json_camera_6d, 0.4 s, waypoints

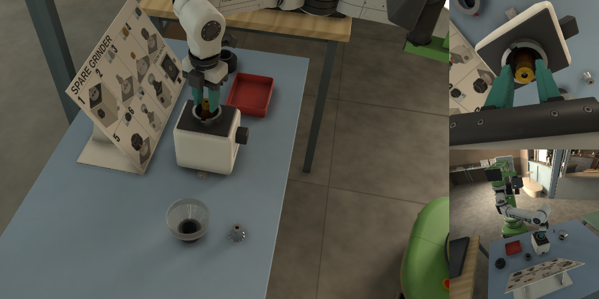R -44 -115 1138, 0 66 75, 85 40 -35, 34. Camera 981, 0 -66 -75
{"arm": {"position": [-0.044, -0.115, 1.138], "rotation": [0.527, -0.640, 0.559, 0.850, 0.396, -0.347], "gripper": 0.034}}

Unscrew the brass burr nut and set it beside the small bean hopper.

{"arm": {"position": [-0.044, -0.115, 1.138], "rotation": [0.526, -0.641, 0.559, 0.851, 0.396, -0.347], "gripper": 0.015}}
